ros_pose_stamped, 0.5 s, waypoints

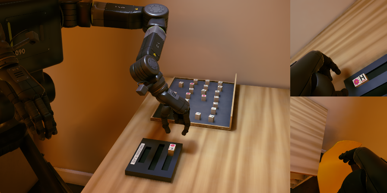R 413 -252 244, 0 0 -100, 100 0 0, 96, tips 15 -12 123, 21 106 124, 4 106 125, -13 107 122, -28 104 102. L 538 170 73, 1 2 -100, -93 -36 -1, 21, tips 15 -22 124, 15 -72 125, 6 -43 70, -10 -40 64, -21 -39 57. Base. Camera 1027 -663 619, -54 74 -41, 81 59 0
right_pose: {position: {x: 0.4130, y: -0.2517, z: 0.2439}, orientation: {x: -0.707, y: -0.707, z: 0.001, w: 0.002}}
right_gripper: {position: 0.0960}
right_thumb: {thumb_x: 0.0150, thumb_y: -0.0120, thumb_z: 0.1231}
right_index: {index_x: 0.0211, index_y: 0.1056, index_z: 0.1242}
right_middle: {middle_x: 0.0040, middle_y: 0.1063, middle_z: 0.1253}
right_ring: {ring_x: -0.0125, ring_y: 0.1067, ring_z: 0.1216}
right_little: {little_x: -0.0282, little_y: 0.1044, little_z: 0.1022}
left_pose: {position: {x: 0.5384, y: 0.1703, z: 0.0733}, orientation: {x: -0.826, y: 0.564, z: 0.000, w: 0.009}}
left_gripper: {position: 0.0209}
left_thumb: {thumb_x: 0.0147, thumb_y: -0.0219, thumb_z: 0.1240}
left_index: {index_x: 0.0149, index_y: -0.0722, index_z: 0.1255}
left_middle: {middle_x: 0.0062, middle_y: -0.0433, middle_z: 0.0705}
left_ring: {ring_x: -0.0096, ring_y: -0.0399, ring_z: 0.0643}
left_little: {little_x: -0.0213, little_y: -0.0390, little_z: 0.0574}
base: {forward: 0.0000, left: 0.0000, turn_left: 0.000}

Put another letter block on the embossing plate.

right_pose: {position: {x: 0.4127, y: -0.2507, z: 0.2445}, orientation: {x: -0.707, y: -0.707, z: 0.002, w: 0.000}}
left_pose: {position: {x: 0.5065, y: 0.3624, z: 0.0772}, orientation: {x: -0.831, y: 0.557, z: 0.002, w: 0.005}}
left_gripper: {position: 0.0211}
left_thumb: {thumb_x: 0.0148, thumb_y: -0.0225, thumb_z: 0.1240}
left_index: {index_x: 0.0146, index_y: -0.0726, index_z: 0.1247}
left_middle: {middle_x: 0.0062, middle_y: -0.0433, middle_z: 0.0735}
left_ring: {ring_x: -0.0096, ring_y: -0.0399, ring_z: 0.0663}
left_little: {little_x: -0.0213, little_y: -0.0390, little_z: 0.0594}
base: {forward: 0.0001, left: -0.0002, turn_left: 0.000}
